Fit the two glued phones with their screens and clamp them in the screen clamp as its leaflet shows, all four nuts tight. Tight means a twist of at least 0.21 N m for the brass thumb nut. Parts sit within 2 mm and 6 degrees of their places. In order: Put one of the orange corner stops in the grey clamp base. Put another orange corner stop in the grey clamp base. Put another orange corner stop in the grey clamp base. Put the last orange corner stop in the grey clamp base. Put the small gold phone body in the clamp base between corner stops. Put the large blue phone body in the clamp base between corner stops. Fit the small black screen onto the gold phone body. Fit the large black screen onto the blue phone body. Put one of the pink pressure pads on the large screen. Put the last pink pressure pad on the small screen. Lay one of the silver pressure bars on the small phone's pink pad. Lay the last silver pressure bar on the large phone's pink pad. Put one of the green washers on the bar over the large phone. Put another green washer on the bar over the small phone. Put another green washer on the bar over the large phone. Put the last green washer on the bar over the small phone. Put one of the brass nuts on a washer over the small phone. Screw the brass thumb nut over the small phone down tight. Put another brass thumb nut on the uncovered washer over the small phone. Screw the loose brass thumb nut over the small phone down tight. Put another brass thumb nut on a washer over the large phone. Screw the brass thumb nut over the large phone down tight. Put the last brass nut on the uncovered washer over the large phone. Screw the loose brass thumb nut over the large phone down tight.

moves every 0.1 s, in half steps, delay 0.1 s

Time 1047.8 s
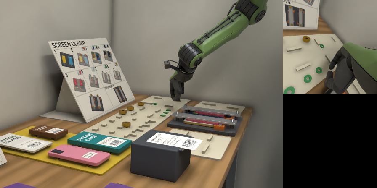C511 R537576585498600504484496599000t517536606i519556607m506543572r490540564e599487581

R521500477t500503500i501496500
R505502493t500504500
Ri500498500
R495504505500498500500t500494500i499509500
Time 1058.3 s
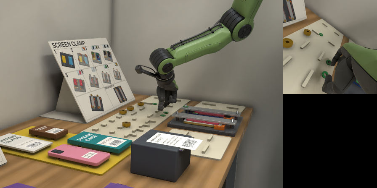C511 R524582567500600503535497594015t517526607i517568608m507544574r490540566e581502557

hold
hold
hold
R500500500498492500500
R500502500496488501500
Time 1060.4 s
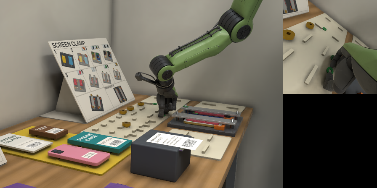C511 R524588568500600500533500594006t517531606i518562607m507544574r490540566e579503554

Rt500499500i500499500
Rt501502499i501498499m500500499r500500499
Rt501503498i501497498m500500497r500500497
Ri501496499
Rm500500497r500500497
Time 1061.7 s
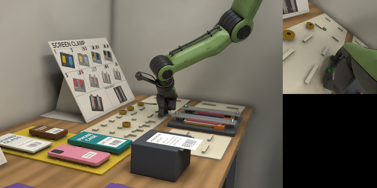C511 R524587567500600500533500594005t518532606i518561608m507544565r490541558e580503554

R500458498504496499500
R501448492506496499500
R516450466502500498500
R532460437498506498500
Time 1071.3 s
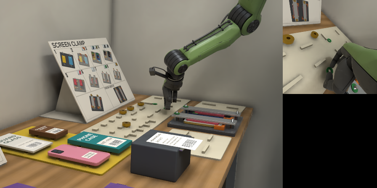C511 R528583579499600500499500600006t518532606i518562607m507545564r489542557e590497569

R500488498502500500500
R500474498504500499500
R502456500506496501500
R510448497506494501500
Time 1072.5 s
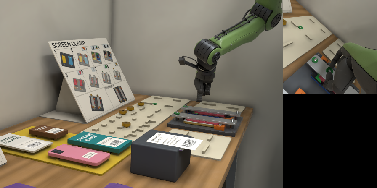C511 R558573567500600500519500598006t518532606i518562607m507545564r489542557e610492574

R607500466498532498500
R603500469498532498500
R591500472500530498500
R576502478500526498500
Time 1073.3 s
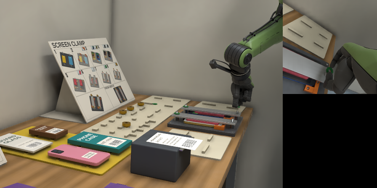C511 R589575558501600499551501586006t518532606i518562607m507545564r489542557e631490568

hold
hold
R500506500500502502500
R500514500501506504500
R500518500501506504500
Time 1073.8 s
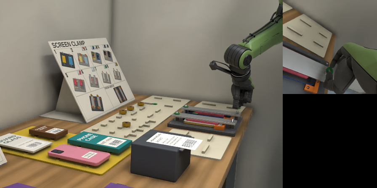C511 R589576558501600499552501585006t518532606i518562607m507545564r489542557e631491567

R500516500
R500514500500502502500
R500510498
R500506500
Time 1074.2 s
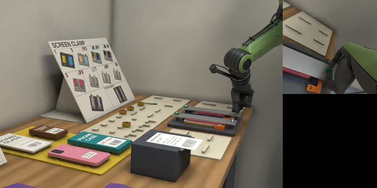C511 R589579558499600498555502584006t518532606i518562607m507545564r489542557e631492566

R500502500500500500500
hold
hold
Rt500501500i501498499
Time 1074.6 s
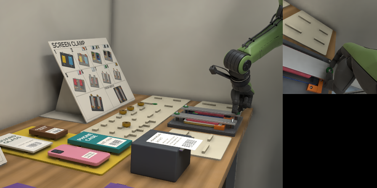C511 R589580558499600498555502583006t518532606i518562607m507545564r489542557e630492566

Rt499500500i500499500
Rt500498500i500502500
Rt500497500i499503500
Rt500496500i499504500m500500501r500500501
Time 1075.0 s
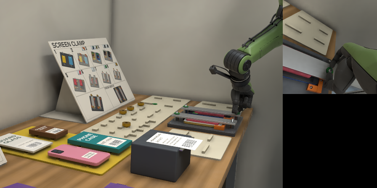C511 R589580558499600498555502583007t517531606i518562608m507545564r489542557e630492566

Rm500499505r500499504
Ri500502500m500500506r501498506
Rm500500506r501499506
Rm500500505r500499505
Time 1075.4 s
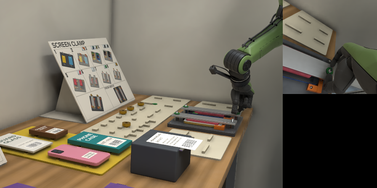C511 R589580558499600498555502583012t517528606i517566608m507544568r490541561e630492566

Rr500500503
Rm500499503
hold
hold
R494476499500494500500t500498500i500502500
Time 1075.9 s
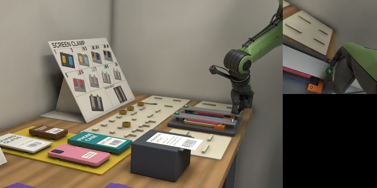C511 R589580558499600498555502583012t517527606i518566608m507543574r490540566e630492566

R482456500500488500500
R460462503496478502500
R440486506492468503500
R428498507490464503500
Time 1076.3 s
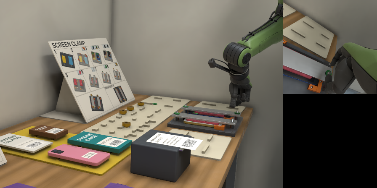C511 R586574558498600497548503588015t517526606i518568608m507543574r490540566e630490569

R426502505492464503500
R426500507494464503500
R425500510494462503500
R423500510496462502500
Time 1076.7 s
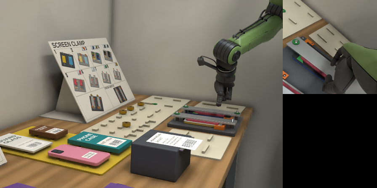C511 R571574559498600491524509597015t517526606i518568608m507543574r490540566e622490573

R421500510496462502500
R419500512499464504500
R419500514501464504500
R415500515501462504500
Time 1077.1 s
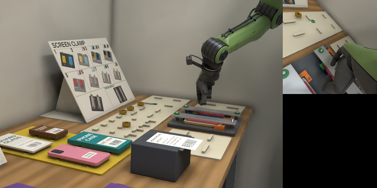C511 R555574561499599489498511599015t517526606i518568608m507543574r490540566e613491576

R411500517502462504500
R408498522505464505500
R404498524505464505500
R401498527507464505500
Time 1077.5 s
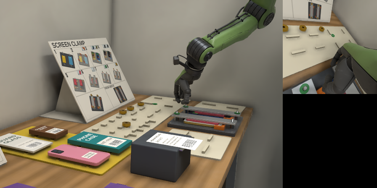C511 R537574565500599490471510595015t517526606i518568608m507543574r490540566e603491577

R395498530509464505500
R395496534510466503500
R396496538510468503500
R398496539510470503500
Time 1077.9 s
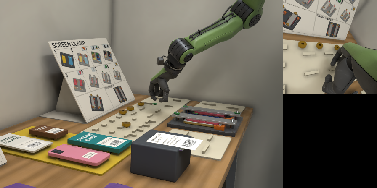C511 R516575571499600495448504585015t517526606i518568608m507543574r490540566e591491576

R402498541510470503500
R418504539508474503500
R438516532506482501500
R464528521502490500500
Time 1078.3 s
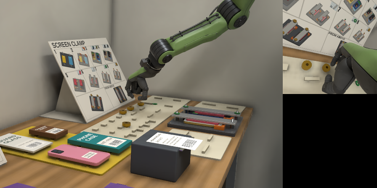C511 R497575578498600502432497573015t517526606i518568608m507543574r490540566e579492572

R483532510498496498500
R497522506
hold
hold
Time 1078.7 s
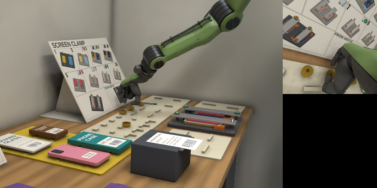C511 R492581581499600502428498570015t517526606i518568608m507543574r490540566e573494566

hold
hold
B500500499
B500500490
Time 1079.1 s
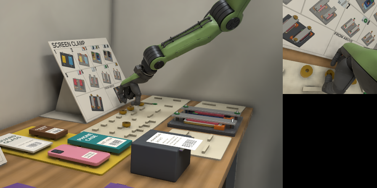C511 R492581581499600502428498570015t517526606i518568608m507543574r490540566e574494567

B500500472
R502500502 B500500453
B500500441
R505500503 B500500438
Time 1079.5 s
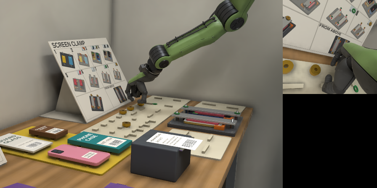C511 R500581594499600502435498576015t517526606i518568608m507543574r490540566e579494571

B500500442
B500500454
R497498497 B500500473
hold
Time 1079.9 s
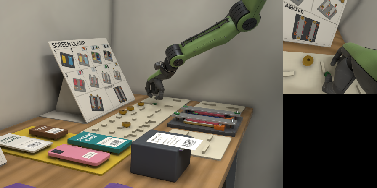C511 R518581613499600502447498585015t517526606i518568608m507543574r490540566e592494579

R494500496
R497500497
hold
hold
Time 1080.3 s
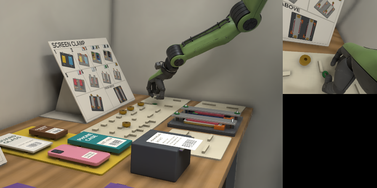C511 R518581613500600502448498585015t517526606i518568608m507543574r490540566e594494579

hold
R502514499497502499500
R503528501
R500530500497498499500
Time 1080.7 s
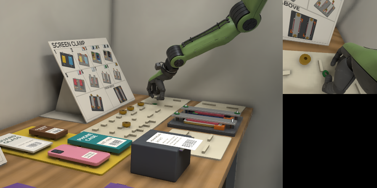C511 R518583613500600501448499586015t517526606i518568608m507543574r490540566e593494578

R500522500498492501500
R500516500498492501500
R503512501500494500500
R500506500500496500500
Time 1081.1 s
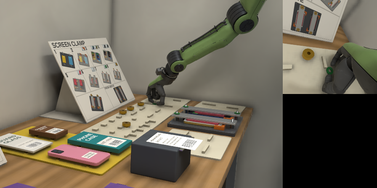C511 R518588613500600500445500583015t517526606i518568607m507543574r490540566e590496576

hold
Ri499500501
Rt500504500i500497501
Ri500496501
Ri500496501
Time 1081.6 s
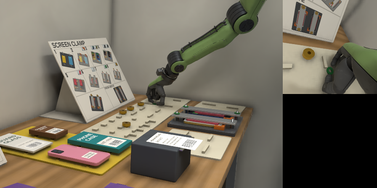C511 R518588613500600500443500583014t517526606i517568607m507543574r490540566e590496575

Rt500503500i500495500
hold
Ri500495500
Rt500502500
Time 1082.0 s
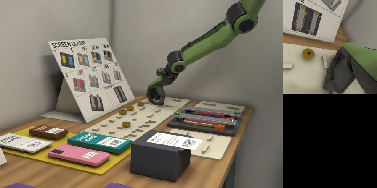C511 R518588613500600500444500583008t517530606i518564607m507543574r490540566e590496575

Ri500496501
Rt500503501i500496501
Rt500500499i500499500
Rt501502498i501497498m500500497r500500498
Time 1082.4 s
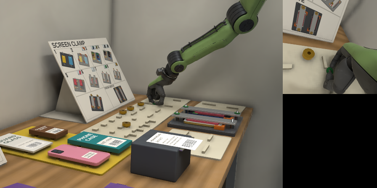C511 R518588613499600500443500583005t517532607i518561608m507543574r490540566e590496575

Rr500500497
Rt501503499i501496499m500500497
Rt500503499m500500497r500500497
Rm500500497r500500497
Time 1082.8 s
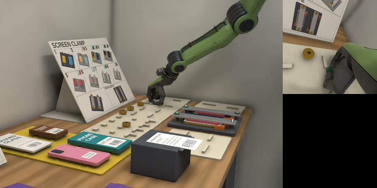C511 R518588613500600500444500583005t518532606i518562607m507543571r490540563e590496575

Rm500500497
Rm500500497r500500497
hold
R502500499m500500497r500501498
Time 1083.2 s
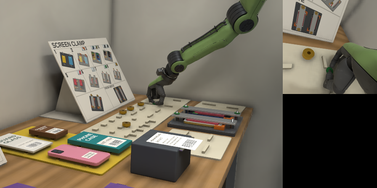C511 R518588613500600500444500583005t518532606i518561607m507543567r490540559e590496575

R500496500
R500488500502500499500
R500476500503500501500m500501499r500501499
R499460498505500502500
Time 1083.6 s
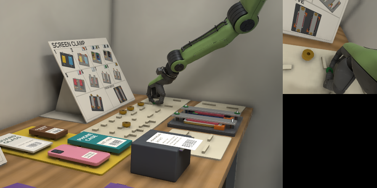C511 R518586613500600501444499583005t518532606i518561608m507543565r490541558e591496576

R500446496507496502500
R507442480507486502500
R518452459504476500500
R530472439501466497500
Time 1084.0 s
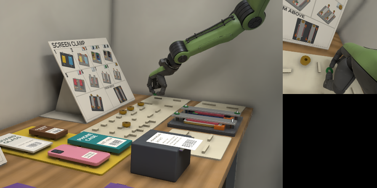C511 R519576611498600505439495579005t518532606i518561608m507544564r490542557e598492582

R538490427499462496500
R544502421496462495500
R548504419496462495500
R552504418496462495500
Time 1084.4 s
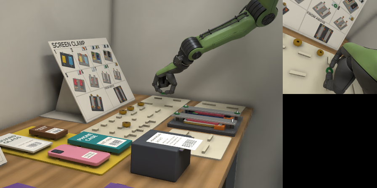C511 R527573597500600504420497560005t518532606i518561608m507544564r490542557e610489587

R555502416496462495500
R560502412494462496500
R564502411494462496500
R568502411494462496500
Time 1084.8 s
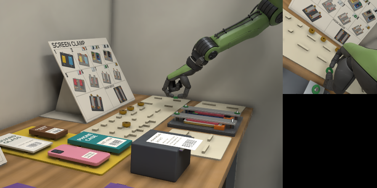C511 R538573580502600502407501537005t518532606i518561608m507544564r490542557e620487587

R572502410495464498500
R574500409495466498500
R575498411496468500500
R577498412496468500500
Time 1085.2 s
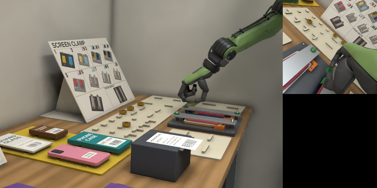C511 R551573562504600499401504512005t518532606i518561608m507544564r490542557e632487583

R578498414496470501500
R578498414496474501500
R579498416497478503500
R572496425498480505500
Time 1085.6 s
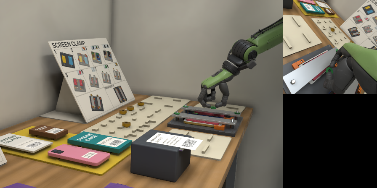C511 R566573544503600498400503492005t518532606i518561608m507544564r490542557e646487574

R563498437500484504500
R545508455
R530518471500496500500
R515514488
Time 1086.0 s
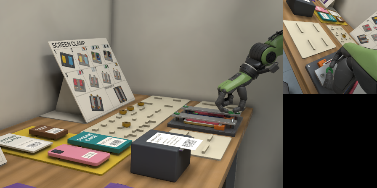C511 R577574533501600498402500483005t518532606i518561608m507544564r490542557e658487561

Rt500502499i501495497
hold
R502500499
hold
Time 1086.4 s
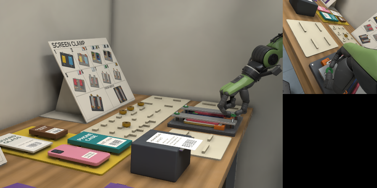C511 R578575532501600498402500482006t518532607i519561607m507544564r490542557e659487558

hold
R500502500497506497500
R501504502494510496500
R501504502493512494500
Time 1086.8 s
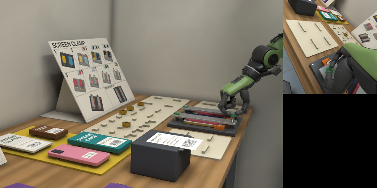C511 R578575532502600497401501485006t518532607i519561607m507544564r490542557e659487558

R501504502493514494500
R499504503493514494500
R499506503493514494500
R501506502495512493500
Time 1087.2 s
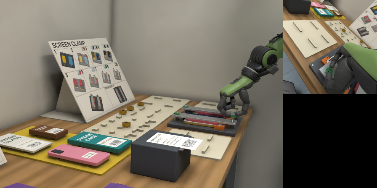C511 R578576532505599492400505494006t518532607i519561607m507544564r490542557e658488559

R500506500496510495500
R500508500497506497500
R500512500497504499500
R500514500
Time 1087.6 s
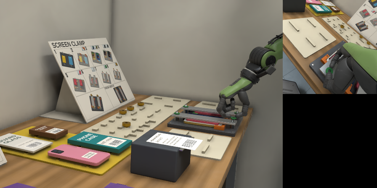C511 R579578532508599488400508500006t518532607i519561607m507544564r490542557e658488558

R500514500i500496499
Rt500504498
hold
R500500500500500500500
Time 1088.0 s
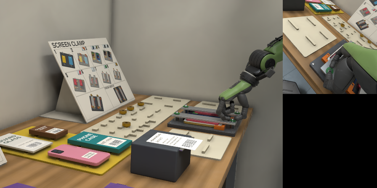C511 R578580532508599488400508501005t518532607i519560607m507544564r490542557e657489557

hold
Rt500503498i500498499
Rt500501500i500499500
Rt500499500i500501500
Rt500497500i500502500
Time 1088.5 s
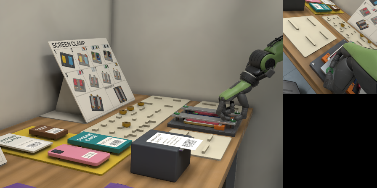C511 R578580532508599488400508501005t518532607i518560607m507544564r490542557e657489557

Rt500496501i500504500
Rt500496500i500505500
Rm500499505r500499504
Ri499503500m500500506r500499505
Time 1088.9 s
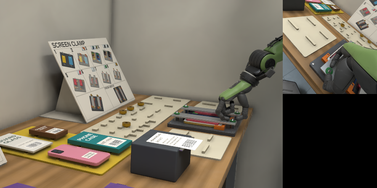C511 R578580532508599488400508501011t518528608i518564607m507544564r490542557e657489557

Rm500500506r500499506
Rm499500505r500499505
Rr500499504
Rm500500503
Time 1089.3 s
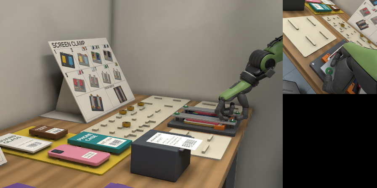C511 R578580532508599488400508501013t518527607i517567607m507544571r490541563e657489557

hold
R500496500m500500501
R500476500
R502456499
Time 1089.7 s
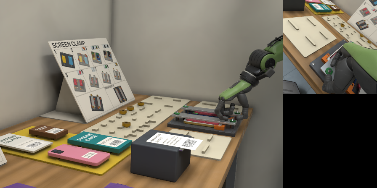C511 R578579532508599488400508501013t518527607i517567607m506544574r490540566e657489558

R500446500500498500500
R500452500
R499470498
hold
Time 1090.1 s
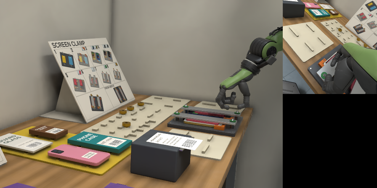C511 R578569532508599488400508500013t518527607i517567607m506543574r490540566e659485562

hold
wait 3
R503500501
hold
hold
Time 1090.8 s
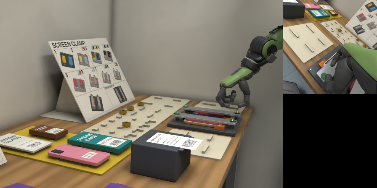C511 R578569532508599488400508500013t518527607i517567607m506543574r490540566e660485562

hold
Rt500500501i500501503
Rt500494508i498509511
Rt499481516i497523517
Rt499469515i498531513
Rt500470509i500525506
